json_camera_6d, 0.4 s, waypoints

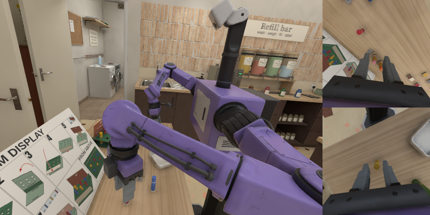R -19 113 890, 15 94 32, -16 34 -93, 34. L -99 220 398, -9 93 35, 65 32 -68, 35. Base. Camera 512, 9 -93 -36
{"right": {"position": [-0.019, 0.113, 0.890], "rotation": [0.976, -0.083, -0.203, -0.163, 0.341, -0.926], "gripper": 0.034}, "left": {"position": [-0.099, 0.220, 0.398], "rotation": [0.751, -0.169, 0.638, 0.654, 0.324, -0.684], "gripper": 0.035}, "base": [0.000, 0.000, 0.000]}

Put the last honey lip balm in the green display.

{"right": {"position": [-0.022, 0.138, 0.899], "rotation": [0.976, -0.084, -0.203, -0.164, 0.340, -0.926], "gripper": 0.028}, "left": {"position": [-0.099, 0.220, 0.398], "rotation": [0.751, -0.169, 0.638, 0.654, 0.324, -0.684], "gripper": 0.035}, "base": [0.000, 0.000, 0.001]}
